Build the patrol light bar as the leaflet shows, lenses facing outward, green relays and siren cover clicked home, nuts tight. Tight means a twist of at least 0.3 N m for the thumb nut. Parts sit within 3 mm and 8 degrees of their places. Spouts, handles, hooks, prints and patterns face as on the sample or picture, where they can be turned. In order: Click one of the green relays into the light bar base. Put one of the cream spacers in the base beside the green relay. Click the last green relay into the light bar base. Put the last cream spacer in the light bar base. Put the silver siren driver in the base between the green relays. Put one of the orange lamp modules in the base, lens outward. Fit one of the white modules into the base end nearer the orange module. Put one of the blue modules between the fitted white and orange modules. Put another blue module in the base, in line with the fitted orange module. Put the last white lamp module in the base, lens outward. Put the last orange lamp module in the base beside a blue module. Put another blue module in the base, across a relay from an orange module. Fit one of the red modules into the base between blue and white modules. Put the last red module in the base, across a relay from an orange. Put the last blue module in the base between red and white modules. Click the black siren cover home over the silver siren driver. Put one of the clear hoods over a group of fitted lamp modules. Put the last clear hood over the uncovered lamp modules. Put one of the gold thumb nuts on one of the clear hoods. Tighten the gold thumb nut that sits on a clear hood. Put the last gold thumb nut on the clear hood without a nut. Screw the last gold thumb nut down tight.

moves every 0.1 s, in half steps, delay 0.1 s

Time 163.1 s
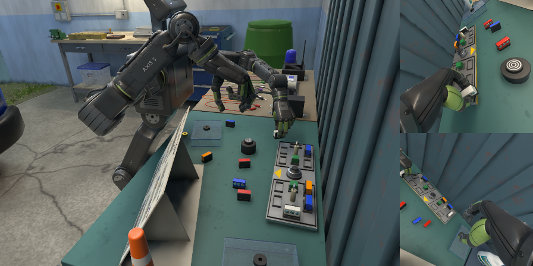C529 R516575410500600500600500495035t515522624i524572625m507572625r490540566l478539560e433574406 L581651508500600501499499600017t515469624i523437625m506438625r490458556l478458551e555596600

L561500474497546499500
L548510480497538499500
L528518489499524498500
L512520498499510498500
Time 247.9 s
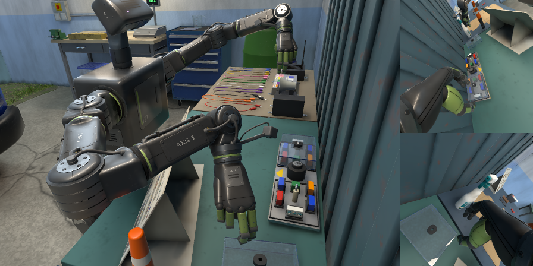C529 R516624355500600500503500400047t515516624i524578625m507578625r490540566l478539560e452575342 L576582529500600500507500600046t515484624i524423625m506423625r490459566l479461560e512557570

R532562519500558500500e582484545 L490460527500498500500
R530558520499554498500e574490545 L494474515
R525552517501548497500e562494543
R519540513502540499500e550494538
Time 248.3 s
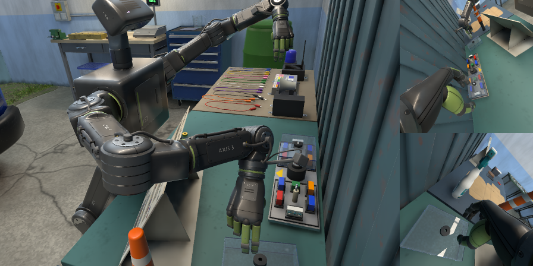C529 R523638360500600500461500408047t515516624i524578625m507578625r490540566l478539560e468573352 L574575534500600500506500600046t515484624i524423625m506423625r490459566l479461560e511555569

R511528507500528500500e535498529
R504514505499516498500e520504517
R501504502e509502508 L493496498
hold
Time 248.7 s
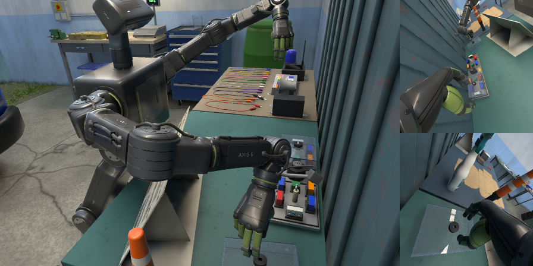C529 R526644362500600499444500417047t515516624i524578625m507578625r490540566l478539560e473573356 L574575534500600500506500600046t515484624i524423625m506423625r490459566l479461560e511555570

hold
hold
hold
hold
